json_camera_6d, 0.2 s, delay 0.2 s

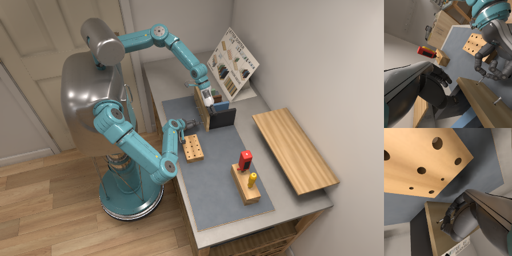R 46 -31 1502, 93 -20 30, -31 -6 95, 0, tips 17 37 106, 19 53 108, 7 44 68. L 105 -95 1440, 31 53 79, -24 -76 61, 36, tips 15 -22 124, 21 -72 125, 4 -73 125. Base. Camera 1219, 0 -63 -78
{"right": {"position": [0.046, -0.031, 1.502], "rotation": [0.171, 0.979, 0.114, -0.312, -0.056, 0.949], "gripper": 0.000, "thumb": [0.017, 0.037, 0.106], "index": [0.019, 0.053, 0.108], "middle": [0.007, 0.044, 0.068]}, "left": {"position": [0.105, -0.095, 1.440], "rotation": [-0.921, 0.376, 0.106, -0.240, -0.758, 0.607], "gripper": 0.036, "thumb": [0.015, -0.022, 0.124], "index": [0.021, -0.072, 0.125], "middle": [0.004, -0.073, 0.125]}, "base": [0.000, 0.000, 0.000]}

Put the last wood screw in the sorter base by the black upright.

{"right": {"position": [0.049, -0.030, 1.501], "rotation": [0.168, 0.979, 0.113, -0.312, -0.055, 0.949], "gripper": 0.001, "thumb": [0.018, 0.038, 0.105], "index": [0.019, 0.052, 0.107], "middle": [0.007, 0.044, 0.068]}, "left": {"position": [0.105, -0.095, 1.440], "rotation": [-0.921, 0.376, 0.105, -0.240, -0.758, 0.607], "gripper": 0.036, "thumb": [0.015, -0.022, 0.124], "index": [0.021, -0.073, 0.125], "middle": [0.004, -0.073, 0.125]}, "base": [0.000, 0.000, 0.000]}
